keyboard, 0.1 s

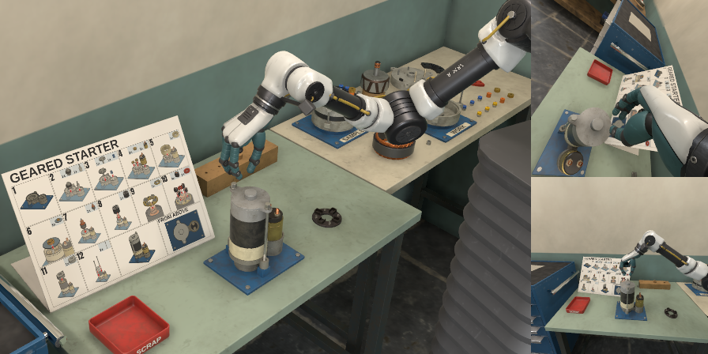R -3 855 1305, 0 100 1, -84 0 -55, 18, tips 15 30 125, 24 63 126, 6 64 125, -10 40 66, -22 39 60. Base. Camera 1107, 3 56 83, 100 -5 0

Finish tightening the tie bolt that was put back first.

> d3 r2 s3 q4 x1
